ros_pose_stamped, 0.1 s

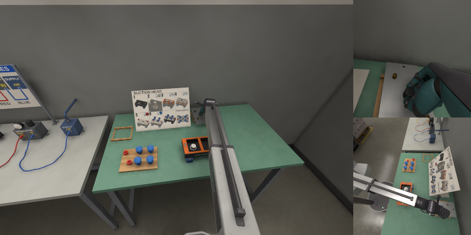R 951 -128 889, 14 25 -96, 89 -46 1, 15, tips 15 30 121, 23 61 122, 6 59 122, -8 30 73, -17 31 63. Base. Camera 39 163 1612, 77 -7 -63, -9 -100 0
pose: {position: {x: 0.9514, y: -0.1280, z: 0.8891}, orientation: {x: -0.846, y: -0.514, z: -0.123, w: 0.070}}
gripper: {position: 0.0155}
thumb: {thumb_x: 0.0148, thumb_y: 0.0298, thumb_z: 0.1212}
index: {index_x: 0.0229, index_y: 0.0613, index_z: 0.1224}
middle: {middle_x: 0.0058, middle_y: 0.0591, middle_z: 0.1220}
ring: {ring_x: -0.0082, ring_y: 0.0297, ring_z: 0.0725}
little: {little_x: -0.0165, little_y: 0.0311, little_z: 0.0634}
base: {forward: 0.0000, left: 0.0000, turn_left: 0.000}

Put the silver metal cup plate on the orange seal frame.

pose: {position: {x: 0.9523, y: -0.1277, z: 0.8929}, orientation: {x: -0.846, y: -0.514, z: -0.122, w: 0.071}}
gripper: {position: 0.0003}
thumb: {thumb_x: 0.0168, thumb_y: 0.0498, thumb_z: 0.1142}
index: {index_x: 0.0219, index_y: 0.0513, index_z: 0.1204}
middle: {middle_x: 0.0058, middle_y: 0.0491, middle_z: 0.1180}
ring: {ring_x: -0.0082, ring_y: 0.0287, ring_z: 0.0685}
little: {little_x: -0.0155, little_y: 0.0301, little_z: 0.0594}
base: {forward: 0.0000, left: -0.0001, turn_left: 0.000}
